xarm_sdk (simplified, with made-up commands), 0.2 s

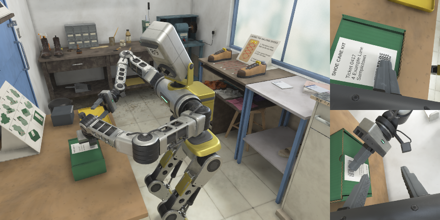R 427 -94 1029, 70 69 -18, 24 1 97, 60. L 474 -23 921, 2 -58 -82, -100 -3 0, 0. Base. Camera 488 925 1563, -33 -81 -48, -92 38 -1
right.set_servo_cartesian([426.9, -93.6, 1029.0, 100.7, -9.3, 133.2])
right.set_gripper_position(460)
left.set_servo_cartesian([474.4, -22.6, 920.5, -180.0, -35.3, -88.5])
left.set_gripper_position(0)
base.move(0.0, 0.0, 0.0)

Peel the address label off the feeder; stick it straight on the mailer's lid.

right.set_servo_cartesian([427.2, -93.5, 1029.0, 100.8, -9.3, 133.2])
left.set_servo_cartesian([477.0, -9.6, 939.6, -180.3, -34.6, -88.3])
left.set_gripper_position(116)
